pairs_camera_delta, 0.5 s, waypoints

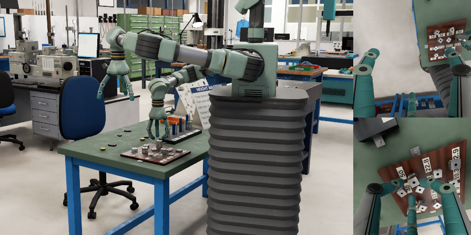R -91 91 1994, -1 98 22, 15 21 -97, 39, tips 0 -28 147, 24 13 146, -24 14 146. L -242 -93 1711, -1 98 21, 22 -21 95, 142, tips 0 82 147, 71 -41 147, -71 -41 147. Base. Camera 582, 1 -98 -22

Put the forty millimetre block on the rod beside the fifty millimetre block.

R: position x=+2 y=+26 z=+7 rotation rx=+0.0 ry=-0.3 rz=-0.1 grip=+1 thumb thumb_x=+0 thumb_y=-1 thumb_z=-1 index index_x=+0 index_y=+0 index_z=+0 middle middle_x=+1 middle_y=-1 middle_z=+0 | L: position x=+0 y=+0 z=+0 rotation rx=-0.1 ry=+0.0 rz=+0.0 | base forward=+0 left=+0 turn_left=+0.0
